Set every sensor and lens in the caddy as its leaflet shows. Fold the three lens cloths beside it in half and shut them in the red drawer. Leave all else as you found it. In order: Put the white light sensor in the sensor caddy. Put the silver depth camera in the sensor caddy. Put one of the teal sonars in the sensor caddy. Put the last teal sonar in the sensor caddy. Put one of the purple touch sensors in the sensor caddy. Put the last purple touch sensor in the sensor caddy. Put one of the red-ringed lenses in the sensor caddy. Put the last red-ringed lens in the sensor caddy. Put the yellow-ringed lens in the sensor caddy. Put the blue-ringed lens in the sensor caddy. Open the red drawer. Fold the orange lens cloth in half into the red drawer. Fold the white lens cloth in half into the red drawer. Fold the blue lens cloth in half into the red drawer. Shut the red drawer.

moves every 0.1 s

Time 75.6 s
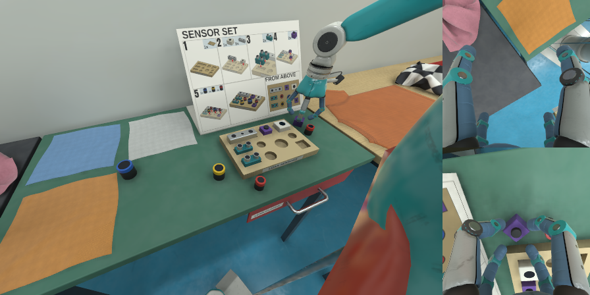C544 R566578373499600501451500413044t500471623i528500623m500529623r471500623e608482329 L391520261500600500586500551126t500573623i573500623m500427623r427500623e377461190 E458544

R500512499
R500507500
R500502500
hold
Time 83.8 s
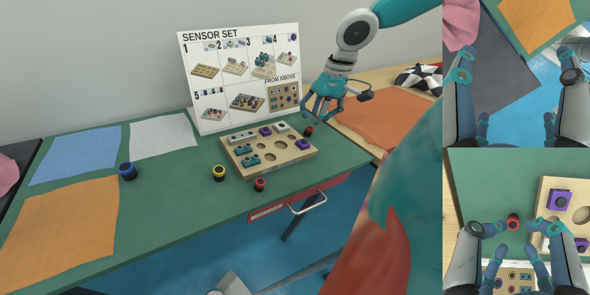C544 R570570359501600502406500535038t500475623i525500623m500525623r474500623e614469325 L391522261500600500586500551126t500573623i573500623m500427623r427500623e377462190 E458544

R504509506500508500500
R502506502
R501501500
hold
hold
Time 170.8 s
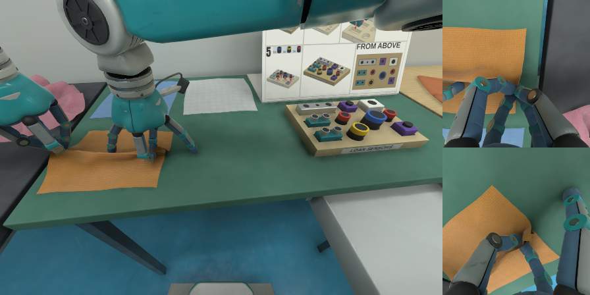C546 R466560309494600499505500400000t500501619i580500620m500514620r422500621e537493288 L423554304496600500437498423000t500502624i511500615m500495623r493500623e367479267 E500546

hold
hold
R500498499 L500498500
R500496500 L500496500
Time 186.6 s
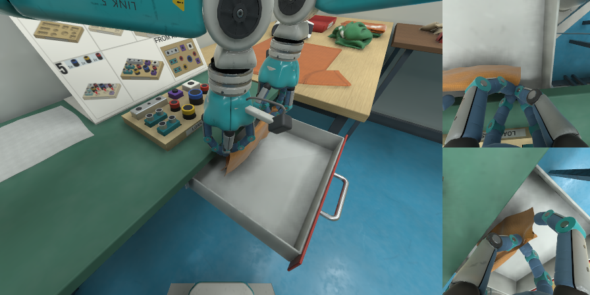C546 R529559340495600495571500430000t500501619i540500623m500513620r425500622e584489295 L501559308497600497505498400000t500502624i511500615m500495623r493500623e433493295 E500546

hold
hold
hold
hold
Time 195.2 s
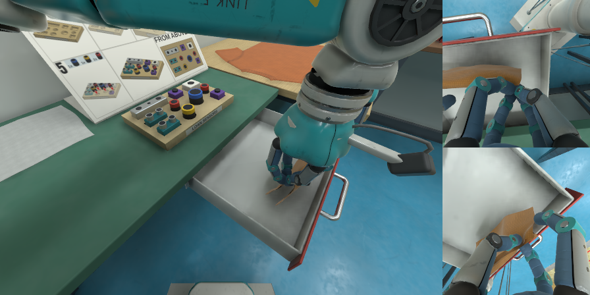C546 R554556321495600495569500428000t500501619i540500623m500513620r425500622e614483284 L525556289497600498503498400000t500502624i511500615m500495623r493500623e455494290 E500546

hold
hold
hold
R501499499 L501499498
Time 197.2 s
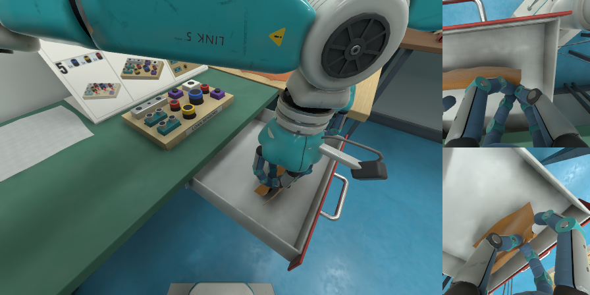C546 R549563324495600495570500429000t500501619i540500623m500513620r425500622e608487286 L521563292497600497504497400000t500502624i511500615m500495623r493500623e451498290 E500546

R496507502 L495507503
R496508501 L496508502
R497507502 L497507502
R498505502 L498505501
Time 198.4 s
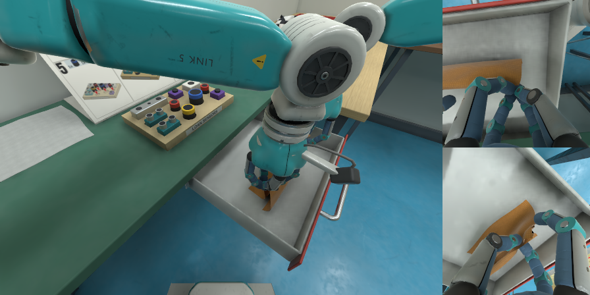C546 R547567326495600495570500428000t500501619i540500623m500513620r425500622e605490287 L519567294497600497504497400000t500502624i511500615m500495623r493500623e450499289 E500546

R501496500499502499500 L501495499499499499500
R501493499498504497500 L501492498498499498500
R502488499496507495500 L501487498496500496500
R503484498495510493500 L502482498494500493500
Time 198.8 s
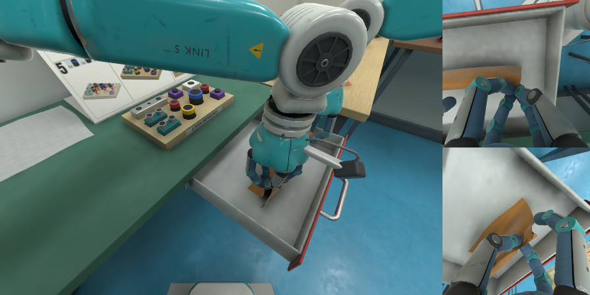C546 R548565326499600492565495425000t500501619i540500623m500513620r425500622e604489288 L519565294500600494504494400000t500502624i511500615m500495623r493500623e448499290 E500546

R504483497493511490500 L504481497492500491500
R505484497491509489500 L504483496490500489500
R505488496489505488500 L505487496489500488500
R506491496488501487500 L505491496488500488500
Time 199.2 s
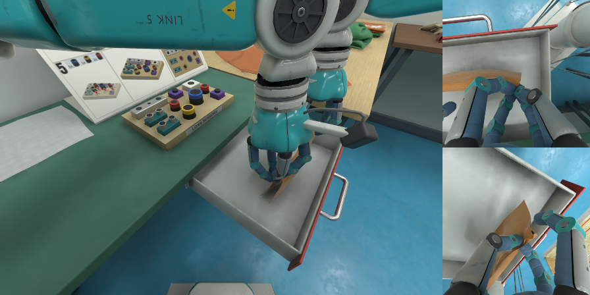C546 R550559324513597479553475419000t500501619i540500623m500513620r425500622e598486292 L522558292516597480502480402000t500502624i511500615m500495623r493500623e442500291 E500546

R505495496488500487500 L504495496488500488500
R505497496489500487500 L504497497489500488500
R504499496489500487500 L504498497490500489500
R505500496490500488500 L504499497490500489500
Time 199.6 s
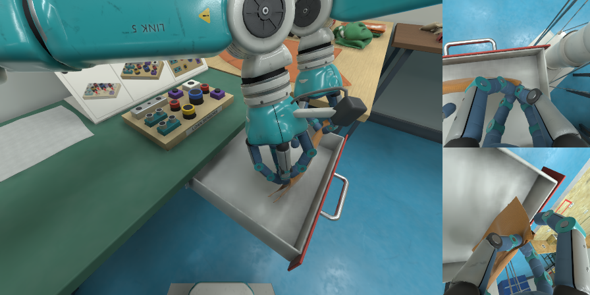C546 R553557322530587462546452425000t500501619i540500623m500514620r425500622e587486296 L524556290532588464497463407000t500502624i511500615m500495623r493500623e438505289 E500546

R504499497492500492500 L502500497492500492500
R502499498495500495500 L502499498495500495500
hold
L500499498500500499500
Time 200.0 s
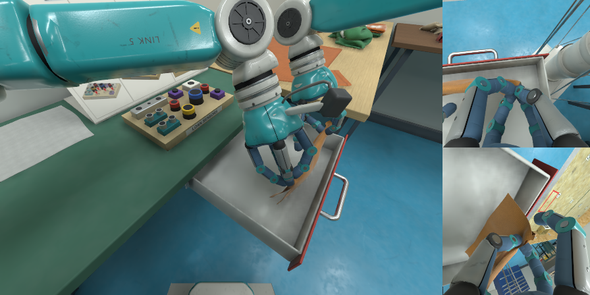C546 R554558321538581455541442430000t500501619i540500623m500514620r425500622e581488296 L525556290540581457493456410000t500502624i511500615m500495623r493500623e437508287 E500546

hold
hold
hold
hold
hold
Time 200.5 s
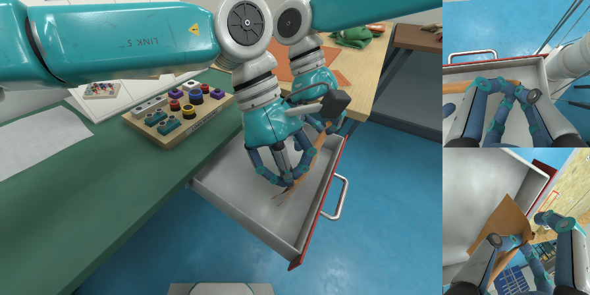C546 R554558321538581455541442430000t500501619i540500623m500514620r425500622e581488296 L525557289540581458493456410000t500502624i511500615m500495623r493500623e436509287 E500546

R501499500
hold
R500499499
hold
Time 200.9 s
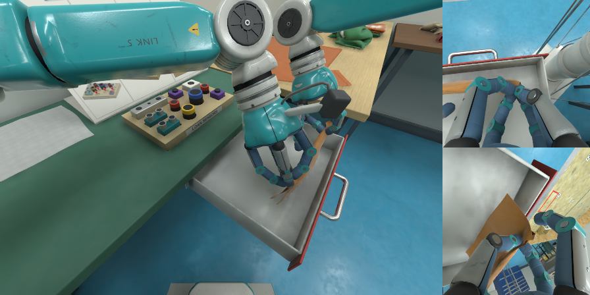C546 R554558321538581455541442430000t500501619i540500623m500514620r425500622e581488296 L525557289540581458493456410000t500502624i511500615m500495623r493500623e436509287 E500546

hold
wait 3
R501502499 L501503499
R501506499 L501506499
R500507499 L500507499
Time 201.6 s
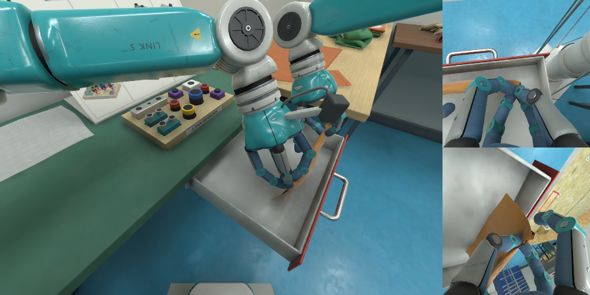C546 R554559321538581455541442430000t500501619i540500623m500514620r425500622e580489296 L525558289540581458493456410000t500502624i511500615m500495623r493500623e437509286 E500546

R498506500 L498506500
R492507505 L493507505
R485509511 L486509511501500501500
R475514518505500504500 L476515518505500505500
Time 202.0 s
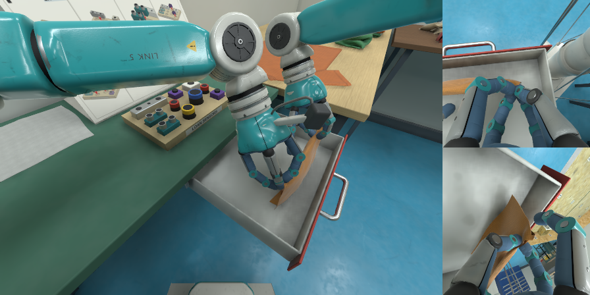C546 R551563324537581455541442430000t500501619i540500623m500514620r425500622e573491296 L522562292540582458493457410000t500502624i511500615m500495623r493500623e435510286 E500546

R470520522510499510500 L470521522509500510500
R474521519512499513500 L475522519511500512500
R482518513512500512500 L483519512512500512500e501498501
R490510506508500508500 L491510506508500508500
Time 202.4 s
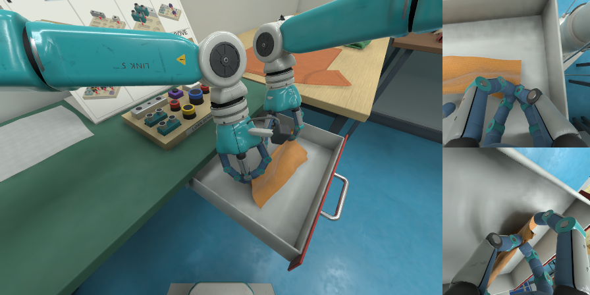C546 R540573332524592469549461422000t500501619i540500623m500514620r425500622e566495295 L511572300526592471500470405000t500502624i511500615m500495623r493500623e433508287 E500546

L497502501
hold
hold
hold
hold
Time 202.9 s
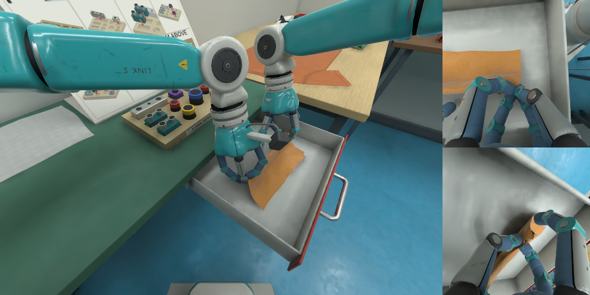C546 R539574333521593471550464421000t500501619i540500623m500514620r425500622e568495294 L510573301523594473500472404000t500502624i511500615m500495623r493500623e433508287 E500546

R498505501504500505500 L498505501505500505500
R495511503509500510500 L496512502509500510500
R495511502510501512500e526502498 L496512502510500511500
R495508502510500511500 L495509503510500510500
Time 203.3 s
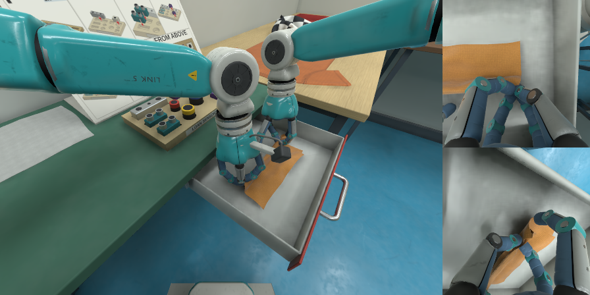C546 R537578334510598481553478418000t500501619i540500623m500514620r425500622e575496294 L508577302512598483503482402000t500502624i511500615m500495623r493500623e436507288 E500546

R496505501508500509500 L495506502509500508500
R497502501506500507500 L497503501507500507500
R498499501504500504500 L499501500504500504500
hold
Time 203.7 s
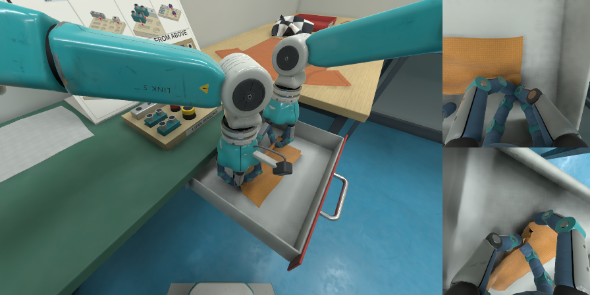C546 R536580335500600490555492417000t500501619i540500623m500514620r425500622e581497293 L507579303502600493504493400000t500502624i511500615m500495623r493500623e439506288 E500546

hold
hold
Rt500501499m500493498
R500499499t500488503m500511504
Rm500511503
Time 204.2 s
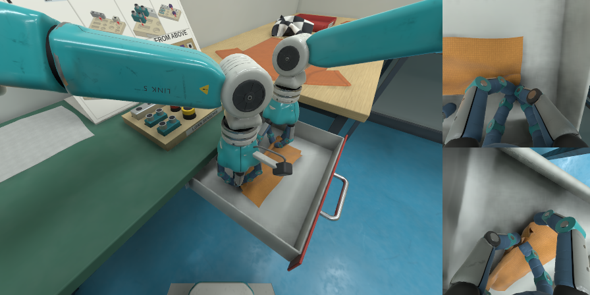C546 R536580335500600490555492417002t500498620i540500623m500514620r425500622e582497293 L507579303502600493504493400000t500502624i511500615m500495623r493500623e439506288 E500546

Rt500487503
hold
hold
hold
hold
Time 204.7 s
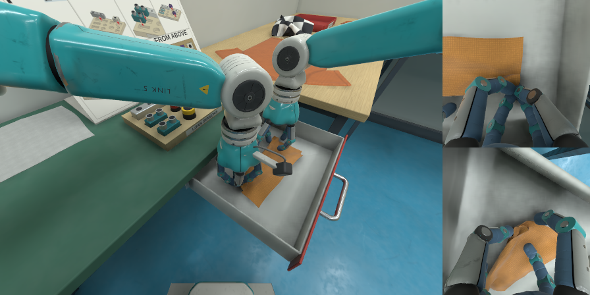C546 R536580335500600490555492417026t500485623i540500623m500524623r425500622e582497293 L507579303502600493504493400000t500502624i511500615m500495623r493500623e439506288 E500546

hold
Lt500477482i491500496m500530474r530500476
Lt500492491i497500501m500514488r515500489
Lt500510498i506500506m500494498r495500498
Lt500513499i509500507m500486500r488500500
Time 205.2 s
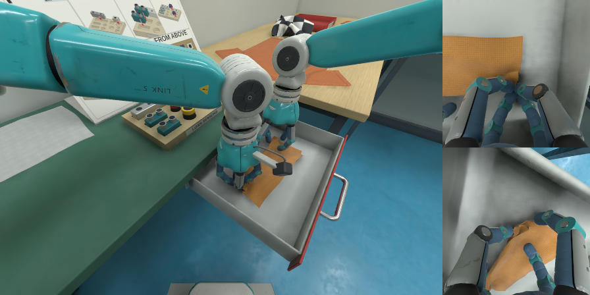C546 R536580335500600490555492417026t500485623i540500623m500524623r425500622e582497293 L507579303502600493504493400000t500507622i514500619m500493621r490500622e439506288 E500546

Lt500517500i509500506m500485501r489500501
Lt500511501i505500503m500489502
Li501500501m500495501
Lt500501500
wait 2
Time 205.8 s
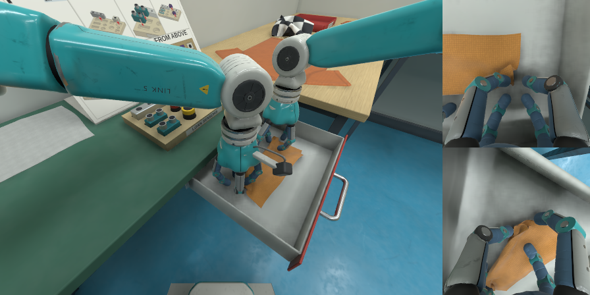C546 R536580335500600490555492417026t500485623i540500623m500524623r425500622e582497293 L507579303502600493504493400026t500520623i520500623m500480623r481500623e439506288 E500546

R500495499 L500494500
R500489499 L500488500
R500481500 L500479499
R501476499 L500472498
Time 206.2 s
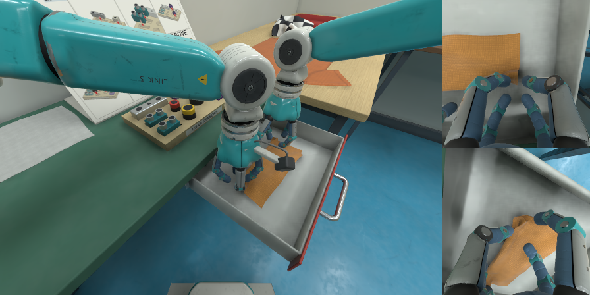C546 R536577335500600491555492417026t500485623i540500623m500524623r425500622e583495293 L507576303502600493504493400026t500520623i520500623m500480623r481500623e438504289 E500546

R502472498 L501468498
R502471497 L502467498
R503471497 L499467498
R503470497 L495467498
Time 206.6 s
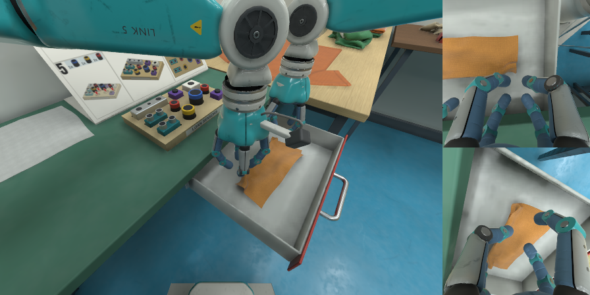C546 R537564335500600491555492417026t500485623i540500623m500524623r425500622e589489294 L507561303503600493504493400026t500520623i520500623m500480623r481500623e436498293 E500546

R502470498 L491468498
R501471499 L489468499e487489505
R500472499 L487470499
R499474499 L488473499
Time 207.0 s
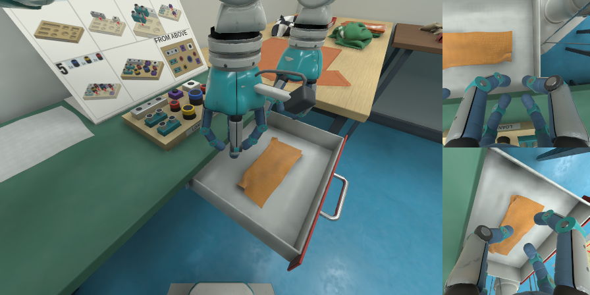C546 R537552334500600491555492417026t500485623i540500623m500524623r425500622e592482295 L503548302503600493504493400026t500520623i520500624m500480623r481500623e430492295 E500546

R499480500 L491479499
R499487500 L494486499
R500493500
L499497500
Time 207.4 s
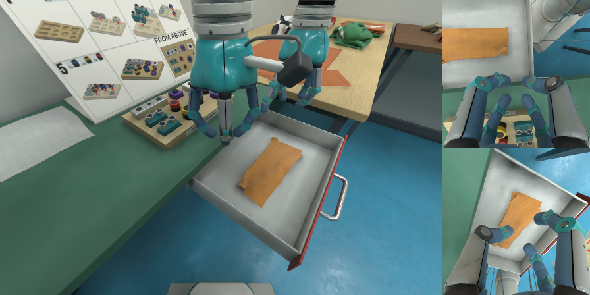C546 R537546335500600490555492417026t500485623i540500623m500524623r425500622e593480296 L500542302502600493504493400026t500520623i520500624m500480623r481500623e427489296 E500546

hold
hold
R498497498500501500500 L497496502500501500500t500508501i509500500m500491500r491500500
R496496496501502500500 L492492505500502500500t500517501i517500500m500483500r483500500
R494493495501503500500e499494502 L485486510500504501500t500523500i524500500m500476500r476500500
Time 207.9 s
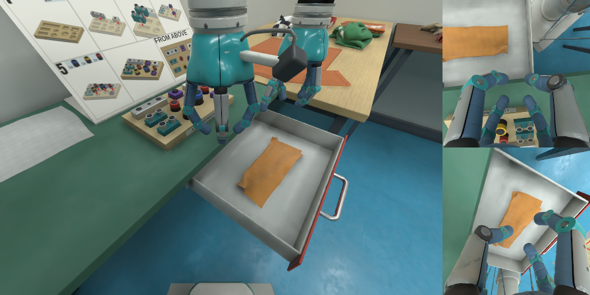C546 R536545334500600491554492416026t500485623i540500623m500524623r425500622e593479296 L498541303502600493502493400041t500528624i526500624m500473623r474500623e426488297 E500546

R492491493502505500500 L479482515500506501500t500526500i527500500m500473500r473500500
R491490492502506500500 L475483518501507500500t500526499i528500499m500472499r472500499
R490490491502505500500 L472486520501508500500t500526499i528500499m500472499r471500499
R490490492502505500500 L471491521501508501500t500518500i522500499m500479500r479500500
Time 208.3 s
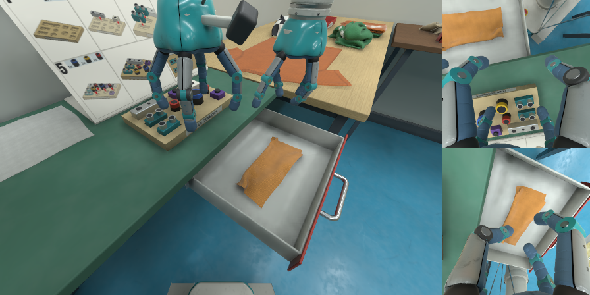C546 R533542332500600493548494413026t500485623i540500623m500524623r425500622e593477296 L489535310501600493494493400099t500557624i555500624m500445624r445500624e417483297 E500546

R490490492502506500500 L470495522502508501500t500510500m500487499r487500499
R490490491502506500500 L470498522502508500500t500505500
R490490491502505500500 L470499522502507500500t500504499m500499500
R490489492502505500500 L470499522503507500500t500501500r499500500
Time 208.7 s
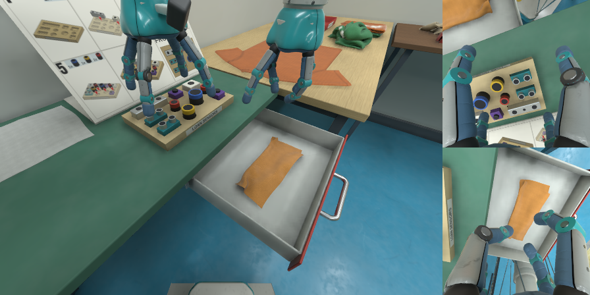C546 R528538328499600497540497408026t500485623i540500623m500524623r425500622e592475297 L475533321500600496481496402126t500573623i573500623m500427623r428500623e408480296 E500546

R490489492502505500500 L470499522503507500500
R490490492501505500500 L471499522502507500500
R491491492501505499500 L473499520502507500500
R494493494501504499500 L480499514502505501500
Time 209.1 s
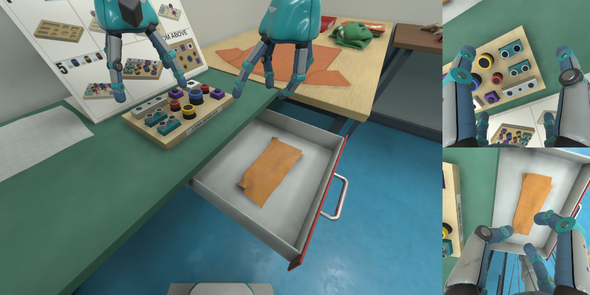C546 R524534325500600499533499406026t500485623i540500623m500524623r425500622e590473297 L462533331500600499470499405126t500572624i573500623m500427623r427500623e400478293 E500546

R496495496501502500500 L487499508501503501500
R498497498 L494498504
hold
hold
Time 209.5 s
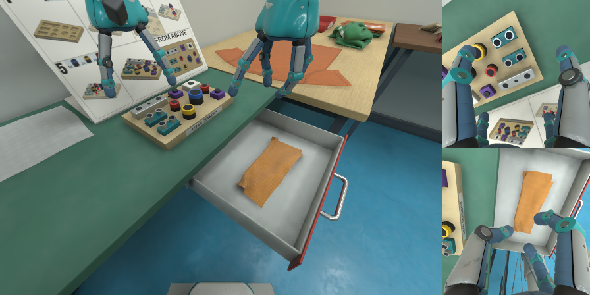C546 R523533324500600500531500405026t500485623i540500623m500524623r425500622e590473298 L458533333499600500468499405126t500572624i573500623m500427623r427500623e399477293 E500546

hold
B500500503
B499500514
B497500530
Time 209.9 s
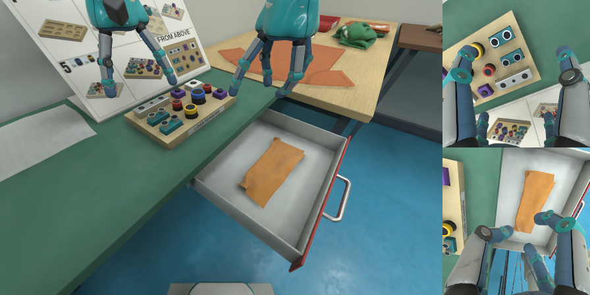C546 R523533324500600500531500405026t500485623i540500623m500524623r425500622e591473296 L458533333499600499468499405126t500572624i573500623m500427623r427500623e400477294 E500546

R499498498 B495501544
R498498498 L498498498 B494502555
L499499499 B494504565
L499500500 B494506571
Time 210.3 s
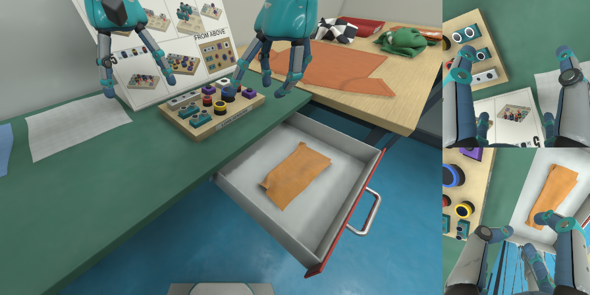C546 R522533324500600500531500405026t500485623i540500623m500524623r425500622e591473296 L458533333499600500468499405126t500572624i573500623m500427623r427500623e401477296 E500546

B493508575
R500499500 B493510575
B493513571
B494515563
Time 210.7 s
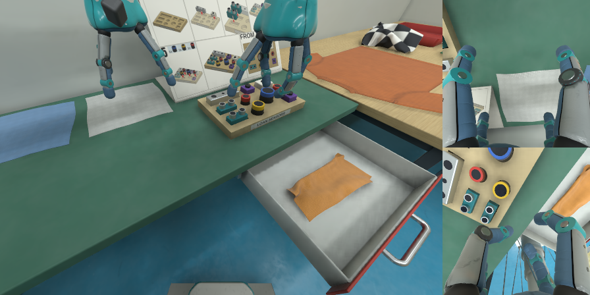C546 R522533324500600500531500405026t500485623i540500623m500524623r425500622e589473298 L458533333499600500468499405126t500572624i573500623m500427623r427500623e399477293 E500546

B495517553
B496520537
B497522518
R501498499
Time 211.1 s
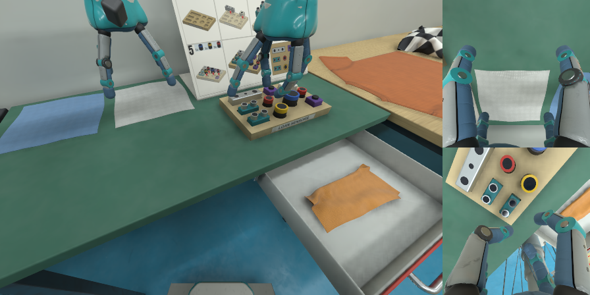C546 R522533324500600500531500405026t500485623i540500623m500524623r425500622e589473297 L458533333499600499468499405126t500572624i573500623m500427623r427500623e399477293 E500546

R501498498 L501498499
hold
hold
L499500501 B500500500
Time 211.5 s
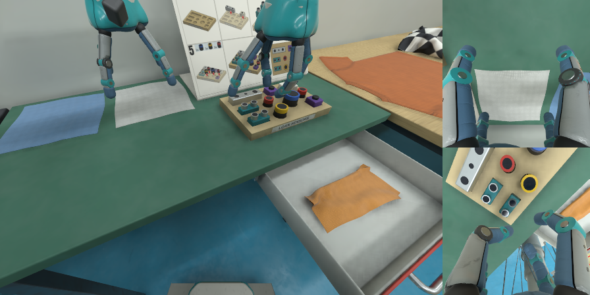C546 R522533324500600500531500405026t500485623i540500623m500524623r425500622e590473298 L458533333499600500468499405126t500572624i573500623m500427623r427500623e399477293 E500546

L499501502
L498503506
L496504507
R499497498 L494506510
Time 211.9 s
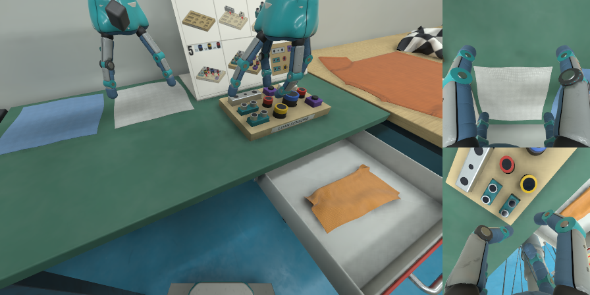C546 R522533324500600500531500405026t500485623i540500623m500524623r425500622e590473298 L457535336499600500468499405126t500572624i573500623m500427623r427500623e399478293 E500546

L494510515
L493512519
L492511519
L493511518
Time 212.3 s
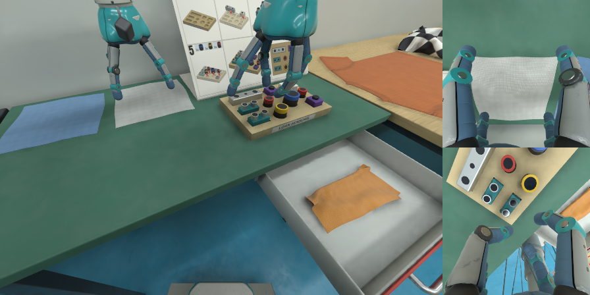C546 R522533324500600500531500405026t500485623i540500623m500524623r425500622e589473298 L454541344499600499468499405126t500572624i573500623m500427623r427500623e402480294 E500546

R501499499 L494512519
L495514519
L494515517501501500500
L495518513
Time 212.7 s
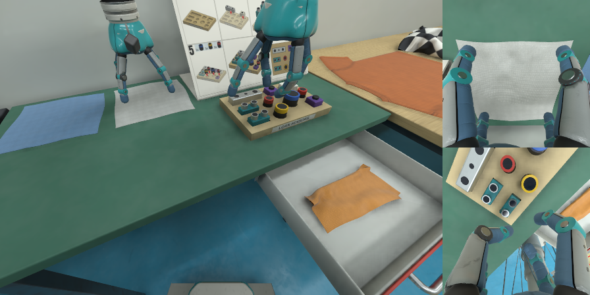C546 R522533324500600500531500405026t500485623i540500623m500524623r425500622e589473298 L451548352500600500467499406126t500572624i573500623m500427623r427500623e408482295 E500546

L496520510
L497520507
L498519505
L498516502
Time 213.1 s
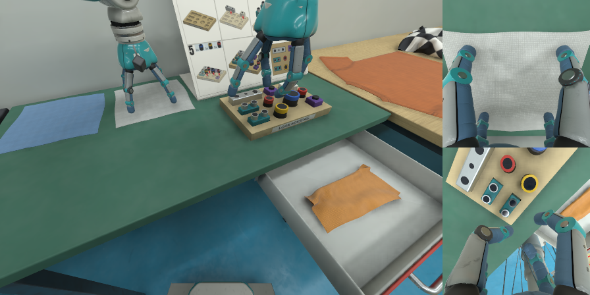C546 R522533324500600500531500405026t500485623i540500623m500524623r425500622e590473298 L450557355500600500467500406126t500572624i573500623m500427623r427500623e413486295 E500546

L499512500
L500507499
L500504499
hold
